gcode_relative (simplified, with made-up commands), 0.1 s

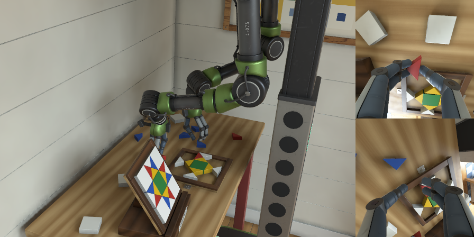R 244 -3 74, -30 11 -95, -88 36 32, 29, tips 0 -23 146, 12 22 147, -12 23 147. L 335 178 70, 0 7 -100, -5 -100 -7, 15, tips 0 17 145, 12 -15 146, -12 -16 147. Base. Camera -176 1320 846, 32 -84 -45, -93 -37 3

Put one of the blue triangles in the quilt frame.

T1 G91 G1 X3.9 Y-11.8 Z0.2 A-0.8 B-1.4 C-4.0 S28.7
T2 G91 G1 X-15.6 Y-7.0 Z0.4 A1.4 B0.1 C0.2 S0.9
